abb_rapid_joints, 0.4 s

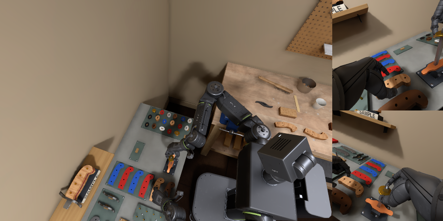R joints 94 45 -95 132 49 -68 108, 459 -40 149, 4 41 -91, 100 -6 2, 13, tips 14 21 104, 13 58 105, 5 37 52, -9 36 47, -18 35 43. L joints 107 58 -124 128 42 -37 96, 474 123 84, 0 -40 -92, -99 12 -5, 24, tips 13 -14 104, 13 -64 106, 6 -36 62, -8 -34 55, -18 -33 50. Torso joints 741. Base. Camera 409 237 1122, 14 -50 -86, -97 -25 -1
T_ROB_R: MoveAbsJ [94.4,44.8,-95.4,132.0,49.1,-68.3,108.2], vmax, fine, tool0;
T_ROB_R: g_MoveTo 13.5;
T_ROB_R: Set_thumb [14.1,21.4,104.4];
T_ROB_R: Set_index [13.3,57.5,104.8];
T_ROB_R: Set_middle [5.3,37.5,52.4];
T_ROB_R: Set_ring [-8.7,36.1,47.2];
T_ROB_R: Set_little [-18.3,34.9,42.9];
T_ROB_L: MoveAbsJ [106.5,57.8,-124.1,127.8,41.8,-37.1,96.3], vmax, fine, tool0;
T_ROB_L: g_MoveTo 23.7;
T_ROB_L: Set_thumb [12.7,-14.1,104.1];
T_ROB_L: Set_index [12.9,-64.5,105.7];
T_ROB_L: Set_middle [5.6,-36.3,62.0];
T_ROB_L: Set_ring [-8.1,-33.8,55.4];
T_ROB_L: Set_little [-18.3,-33.1,49.8];
Set_torso [741.2];
Set_base [0.0,0.0,0.0];

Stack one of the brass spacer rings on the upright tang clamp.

T_ROB_R: MoveAbsJ [84.3,43.7,-102.3,129.3,32.7,-64.1,113.0], vmax, fine, tool0;
T_ROB_R: g_MoveTo 0.0;
T_ROB_R: Set_thumb [14.1,36.4,100.5];
T_ROB_R: Set_index [14.7,44.0,100.8];
T_ROB_R: Set_middle [5.3,37.5,52.3];
T_ROB_R: Set_ring [-8.8,36.3,47.1];
T_ROB_R: Set_little [-18.0,34.9,42.8];
T_ROB_L: MoveAbsJ [106.9,57.9,-124.1,127.9,42.3,-37.1,96.0], vmax, fine, tool0;
T_ROB_L: Set_thumb [12.6,-14.1,104.1];
T_ROB_L: Set_index [12.8,-64.6,105.7];
T_ROB_L: Set_middle [5.6,-36.5,61.7];
T_ROB_L: Set_ring [-8.1,-33.8,54.7];
T_ROB_L: Set_little [-18.2,-33.1,49.9];
Set_torso [739.1];
Set_base [-0.1,-0.1,0.0];
